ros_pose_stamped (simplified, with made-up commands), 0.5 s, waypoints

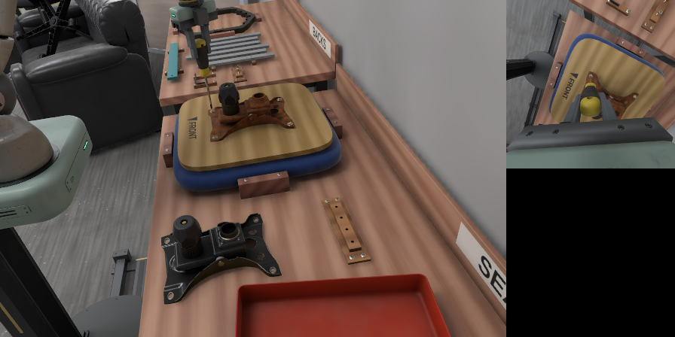R 450 307 264, 0 0 -100, 86 50 0, 31. Base. Camera 492 -770 624, 4 81 -58, 99 -13 -11
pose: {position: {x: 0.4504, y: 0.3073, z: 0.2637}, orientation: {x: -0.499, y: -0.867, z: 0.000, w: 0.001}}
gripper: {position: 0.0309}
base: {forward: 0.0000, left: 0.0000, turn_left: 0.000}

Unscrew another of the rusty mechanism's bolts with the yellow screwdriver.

pose: {position: {x: 0.4484, y: 0.3081, z: 0.2636}, orientation: {x: -0.897, y: -0.441, z: -0.001, w: 0.001}}
gripper: {position: 0.0214}
base: {forward: 0.0000, left: -0.0002, turn_left: 0.000}
